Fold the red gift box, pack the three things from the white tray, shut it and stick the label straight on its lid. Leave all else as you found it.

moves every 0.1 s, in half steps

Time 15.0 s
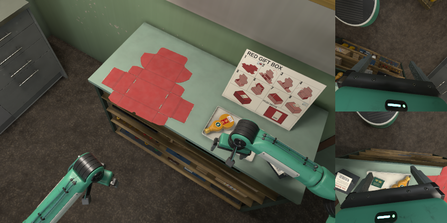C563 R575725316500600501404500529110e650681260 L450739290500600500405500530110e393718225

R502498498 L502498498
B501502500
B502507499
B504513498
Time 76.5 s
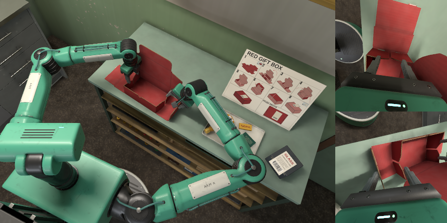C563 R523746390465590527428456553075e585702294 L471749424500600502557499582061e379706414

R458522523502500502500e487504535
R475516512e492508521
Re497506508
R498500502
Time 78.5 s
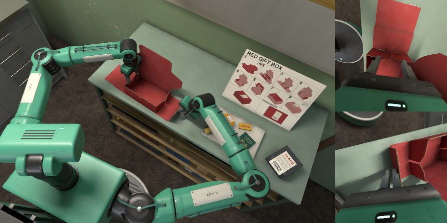C563 R532756381463589527428454552006e588708281 L471749424500600502557498582061e380706414

R464462527e491480537
R474466520500500500540e492478529
R479478516500500500528
R479488514500500500529
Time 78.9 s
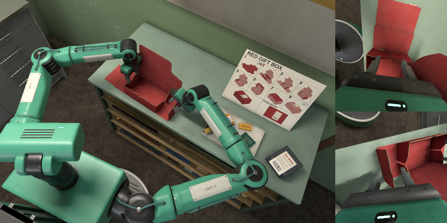C563 R526750386463589527428455553055e586704288 L471749424500600501557499582061e379706414

R475492516
R472494520
R479498514
hold
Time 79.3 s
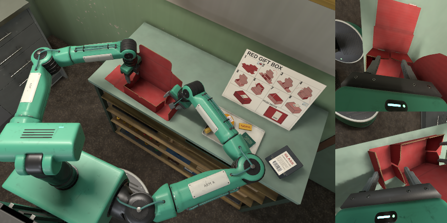C563 R521748390463589527428455552075e585703293 L471749424500600501557499582061e379706414

hold
hold
hold
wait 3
L498500500500500500500
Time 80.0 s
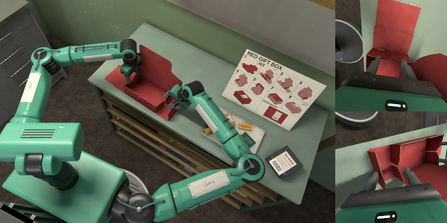C563 R521748390463589527428455552075e585703293 L471749424500600502557499582061e379706414

hold
R498500500
L498504498
L498498498500500500500
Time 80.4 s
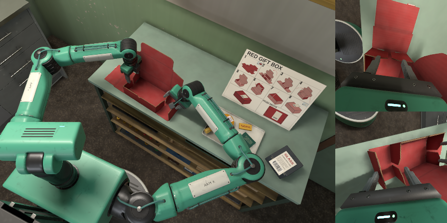C563 R521749390463589527428455552075e585703293 L471749425500600502557498582062e379706414

hold
hold
hold
hold
L498498498
